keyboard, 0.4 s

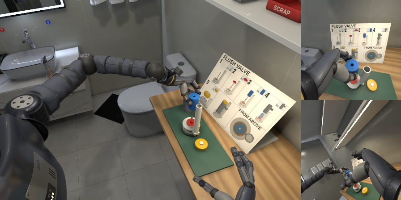R 132 470 249, -40 5 92, 82 -43 38, 96, tips 15 -12 123, 21 106 124, 4 106 125, -13 107 122, -28 104 102. L 147 604 641, 40 84 -37, -70 1 -72, 37, tips 16 -20 124, 24 -72 125, 6 -72 125, -10 -43 56, -22 -42 51. Camera 819, -5 68 73, 100 7 0

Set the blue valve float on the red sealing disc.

L> f23 s1 j1 x15
